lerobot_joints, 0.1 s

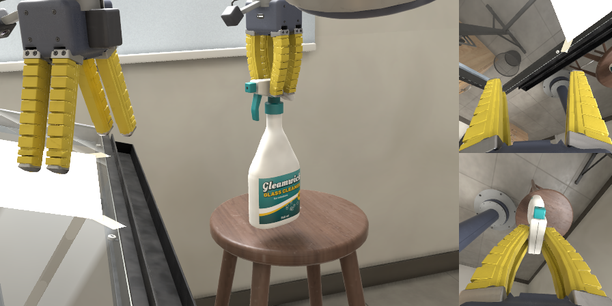R joints 63 18 -73 98 110 -126 60, 549 -27 898, 0 0 -100, 86 -52 0, 21. L joints 53 49 -51 90 109 -122 81, 610 407 908, 0 0 -100, 14 -99 0, 110. Camera 257 822 1058, 39 -87 -29, -92 -40 -4
{"right_j1.pos": 62.9, "right_j2.pos": 18.0, "right_j3.pos": -73.3, "right_j4.pos": 98.4, "right_j5.pos": 109.5, "right_j6.pos": -125.6, "right_j7.pos": 59.6, "right_grip.pos": 19, "left_j1.pos": 53.4, "left_j2.pos": 49.0, "left_j3.pos": -51.1, "left_j4.pos": 89.6, "left_j5.pos": 109.0, "left_j6.pos": -122.4, "left_j7.pos": 81.3, "left_grip.pos": 100}

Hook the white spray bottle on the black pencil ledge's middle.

{"right_j1.pos": 63.9, "right_j2.pos": 14.3, "right_j3.pos": -73.1, "right_j4.pos": 94.5, "right_j5.pos": 109.7, "right_j6.pos": -126.2, "right_j7.pos": 62.7, "right_grip.pos": 4, "left_j1.pos": 53.4, "left_j2.pos": 49.1, "left_j3.pos": -51.1, "left_j4.pos": 89.7, "left_j5.pos": 109.0, "left_j6.pos": -122.4, "left_j7.pos": 81.3, "left_grip.pos": 100}
